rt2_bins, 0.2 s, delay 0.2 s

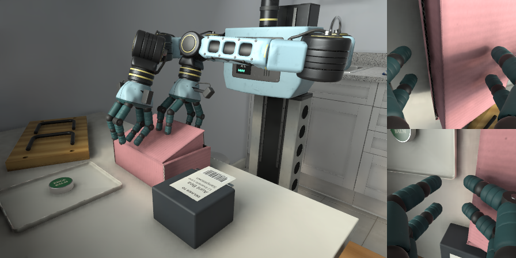R 631 -17 116, 36 0 -93, -93 1 -36, 23, tips 19 -18 131, 19 21 131, -19 21 131, -19 -19 131. L 486 10 109, 29 -1 -96, 96 -1 29, 86, tips 19 51 131, 19 -52 131, -19 -51 131, -19 51 131. Base. Camera 936 524 348, -66 -67 -33, -71 70 0

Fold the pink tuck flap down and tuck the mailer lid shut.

0 130 121 143 128 128 128 228 128 128 127 128 128 127 128 128 127 128 129 127 124 129 121 128 128 128 57 128 128 128 128 128 128 128 128 128 128 128 128 128 128 128
